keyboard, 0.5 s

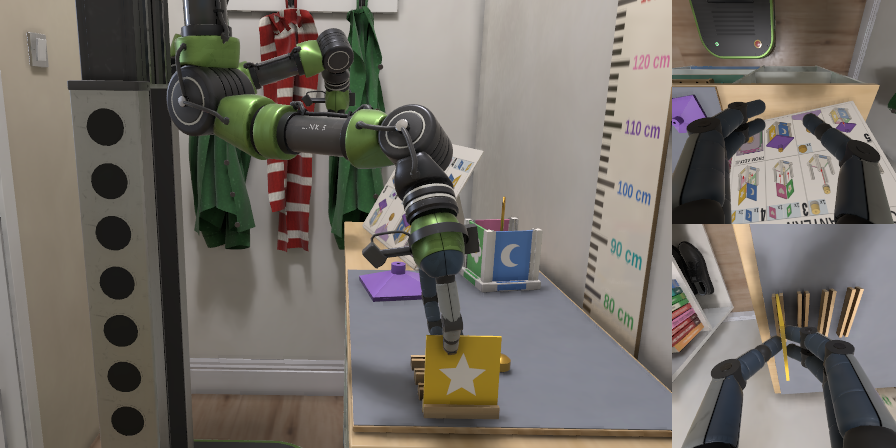R 137 285 637, 17 98 1, -1 -1 100, 0, tips 0 -9 145, 12 8 147, -12 8 146. L 5 142 1419, 1 100 0, 10 0 99, 41, tips 0 30 145, 12 -28 147, -12 -28 146. Base. Camera 395, 0 23 97, 100 -1 0

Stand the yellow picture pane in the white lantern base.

R> d4 r33 w8 q2 thumb 0 11 -7 index 0 -9 -5 middle 0 -9 -5 L> x1
